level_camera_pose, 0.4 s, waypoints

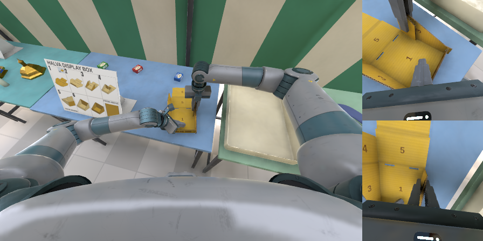R 83 596 437, 0 100 1, 100 0 -1, 12. L 10 627 340, 56 78 29, 59 -13 -80, 0. Base. Head -1 59. Camera 646, 0 86 51, 100 0 0
R521649359500600501600500499012 L503657335556578529559487420000 B500500500 E500500

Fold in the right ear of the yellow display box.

R521649359500600500600500500012 L503659335555579528559487420000
